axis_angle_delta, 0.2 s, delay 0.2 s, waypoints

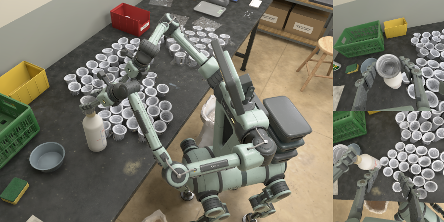R 534 -185 282, 39 -18 -90, -84 -47 -27, 60. L 687 -134 293, 61 -50 -61, -64 -77 0, 65. Camera 633 747 1140, -20 -65 -73, -97 26 4

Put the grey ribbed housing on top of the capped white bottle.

right position: 0.0 -0.1 0.0; rotation: -0.95 -0.31 -0.01 0.2
left position: 0.0 0.0 -0.8; rotation: -0.06 0.07 1.00 0.9; gripper: 6.1
